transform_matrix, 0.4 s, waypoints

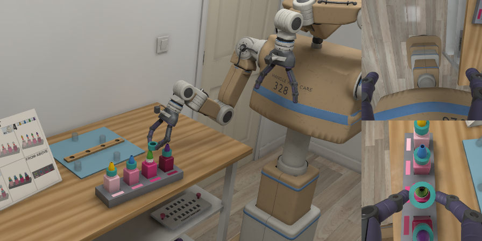R 477 -351 176, 54 -8 -84, -15 -99 -1, 33, tips 0 -24 146, 0 25 146. L 284 20 469, 0 0 -100, 0 -100 0, 126, tips 0 75 146, 0 -74 147. Base. Camera 1457 680 973, -66 -61 -44, -70 71 7
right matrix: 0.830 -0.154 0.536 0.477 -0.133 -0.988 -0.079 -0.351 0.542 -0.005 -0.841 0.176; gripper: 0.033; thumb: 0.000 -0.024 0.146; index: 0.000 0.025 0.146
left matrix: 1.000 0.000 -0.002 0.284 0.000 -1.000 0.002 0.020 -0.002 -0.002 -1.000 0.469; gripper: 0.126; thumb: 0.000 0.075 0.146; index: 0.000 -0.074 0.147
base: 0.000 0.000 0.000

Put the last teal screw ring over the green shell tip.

right matrix: 0.828 -0.155 0.539 0.489 -0.132 -0.988 -0.081 -0.354 0.545 -0.004 -0.838 0.166; gripper: 0.018; thumb: 0.000 -0.016 0.144; index: 0.000 0.013 0.143
left matrix: 1.000 0.000 -0.002 0.283 0.000 -1.000 0.002 0.019 -0.002 -0.002 -1.000 0.469
